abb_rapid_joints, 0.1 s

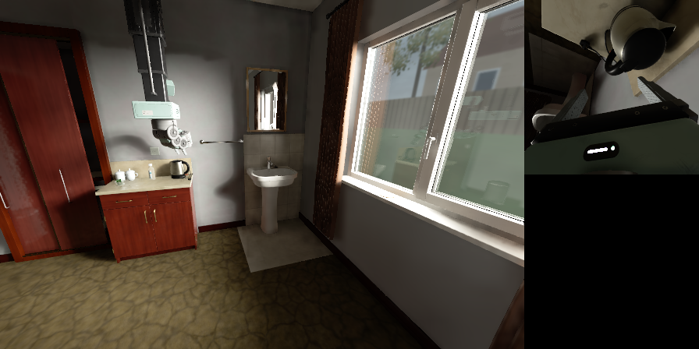R joints 38 33 -32 4 -17 -35 -110, 803 -6 275, 25 -34 -91, 76 65 -4, 110. Torso joints 283. Base. Camera -1353 -260 632, 92 -27 -28, -28 -96 0
MoveAbsJ [38.3,33.0,-32.2,3.8,-17.1,-34.6,-110.1], vmax, fine, tool0;
g_MoveTo 110.0;
Set_torso [283.2];
Set_base [0.0,0.0,0.0];

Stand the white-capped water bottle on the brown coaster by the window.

MoveAbsJ [38.6,31.4,-33.3,5.6,-20.3,-34.7,-100.4], vmax, fine, tool0;
